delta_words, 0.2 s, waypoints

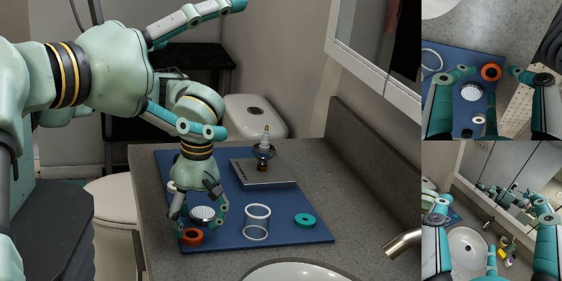R 0 188 597, 76 7 64, 64 1 -77, 142, tips 0 -82 147, 71 41 147, -71 41 147. L 3 622 935, 0 100 0, -58 0 -82, 64, tips 0 40 147, 34 -20 147, -35 -21 147. Base. Camera 675, 3 43 90, 100 -6 0

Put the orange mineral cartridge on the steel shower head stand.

R right 0 L down 21 close 8t500497500i496502499m502502500 B500500500
